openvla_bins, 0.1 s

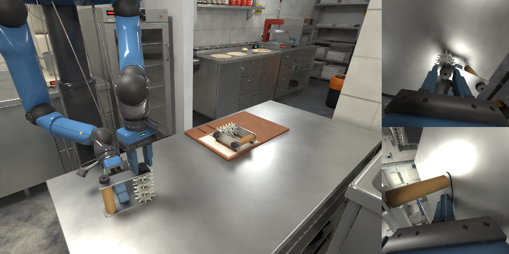R -201 216 663, 46 79 -41, -29 57 77, 0. L -143 108 635, 0 89 45, -69 32 -64, 37. Base. Camera 509, 1 -89 -45

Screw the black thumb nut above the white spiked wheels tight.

128 128 128 128 128 128 1 128 128 128 128 89 108 101 128 128 128
